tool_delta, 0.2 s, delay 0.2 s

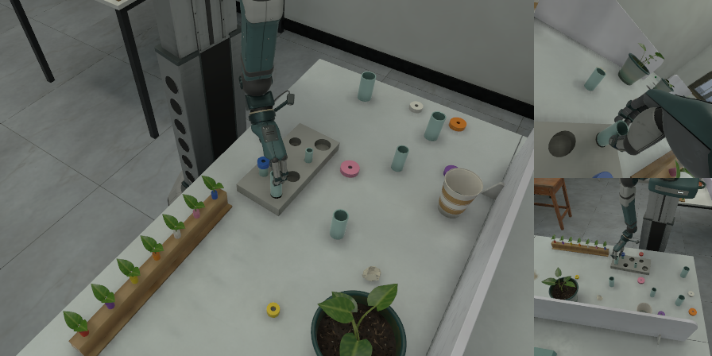R 24 841 725, 4 99 -13, 24 -14 -96, 23, tips 15 28 124, 24 64 126, 6 66 125. Base. Camera 938, 0 76 65, 100 0 0

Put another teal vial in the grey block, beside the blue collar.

R500500506507500500485t501510498i499494498m500496499
